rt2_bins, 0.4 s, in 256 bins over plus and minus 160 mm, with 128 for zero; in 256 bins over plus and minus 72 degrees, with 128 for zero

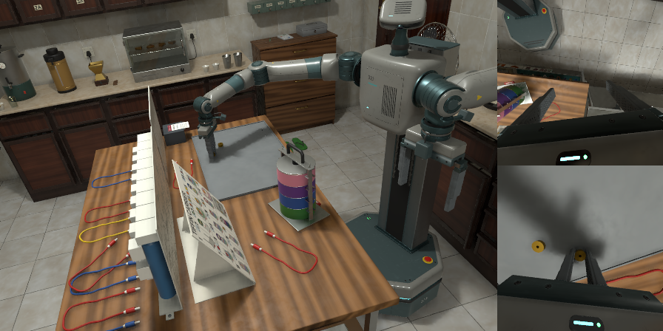R 692 -514 23, 0 0 -100, 71 71 0, 26. L 506 501 306, 0 0 -100, 0 100 0, 128. Base. Camera 1219 963 915, -37 -76 -53, -86 49 -11

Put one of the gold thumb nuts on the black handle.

0 124 155 162 128 127 140 255 128 128 128 128 128 128 0 128 128 128
